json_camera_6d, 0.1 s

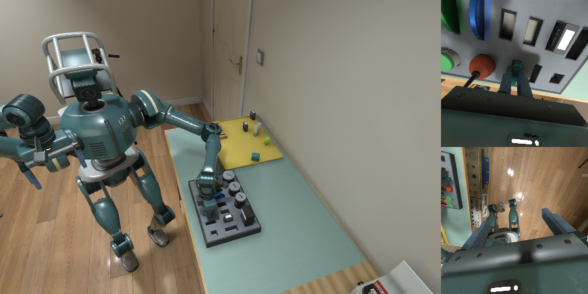R -450 75 701, -2 75 66, -73 44 -52, 110. L -56 283 1086, -3 75 66, 30 63 -71, 12. Base. Camera 984, 2 -75 -66
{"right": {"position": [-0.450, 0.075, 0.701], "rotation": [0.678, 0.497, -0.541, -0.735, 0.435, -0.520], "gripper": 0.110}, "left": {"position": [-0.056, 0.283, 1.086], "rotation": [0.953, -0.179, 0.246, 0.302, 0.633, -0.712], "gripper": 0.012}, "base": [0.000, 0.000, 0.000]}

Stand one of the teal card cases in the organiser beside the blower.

{"right": {"position": [-0.450, 0.075, 0.701], "rotation": [0.678, 0.497, -0.541, -0.735, 0.435, -0.520], "gripper": 0.110}, "left": {"position": [-0.056, 0.283, 1.086], "rotation": [0.953, -0.179, 0.245, 0.302, 0.633, -0.712], "gripper": 0.027}, "base": [0.000, 0.000, 0.000]}
